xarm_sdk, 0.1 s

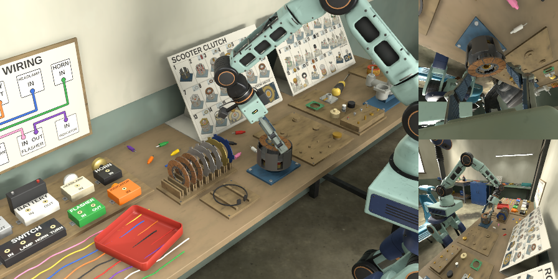R 438 23 932, -35 -41 -84, 76 -65 0, 96. Base. Camera -227 1211 1778, 52 -67 -53, -80 -60 -2
arm.set_servo_cartesian([438.1, 22.9, 931.5, 179.7, 32.6, 49.4])
arm.set_gripper_position(593)
base.move(0.0, 0.0, 0.0)

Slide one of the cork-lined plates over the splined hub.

arm.set_servo_cartesian([438.1, 22.9, 925.5, 179.6, 31.7, 49.3])
arm.set_gripper_position(568)
base.move(-0.1, -0.2, 0.0)
